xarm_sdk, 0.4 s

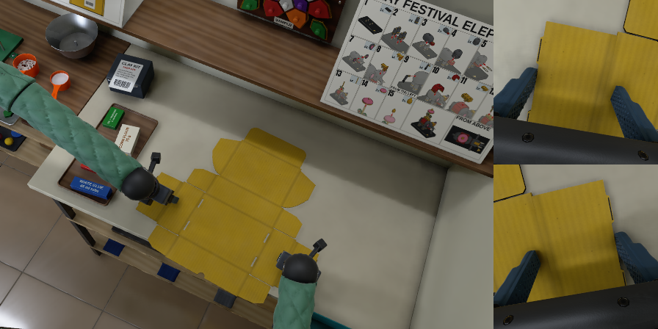R 761 -397 16, 34 7 -94, 14 -99 -2, 86. L 695 51 16, 35 3 -94, 15 -99 3, 85. Camera 350 -406 1281, 41 22 -89, 60 -80 8
right.set_servo_cartesian([761.5, -397.0, 16.0, -178.5, -20.0, 7.7])
right.set_gripper_position(665)
left.set_servo_cartesian([695.3, 50.9, 16.0, 178.4, -20.2, 9.0])
left.set_gripper_position(658)

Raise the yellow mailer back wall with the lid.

right.set_servo_cartesian([761.0, -391.3, 12.6, -184.5, -19.8, 9.8])
right.set_gripper_position(627)
left.set_servo_cartesian([696.3, 46.4, 11.8, 184.5, -20.3, 6.9])
left.set_gripper_position(627)
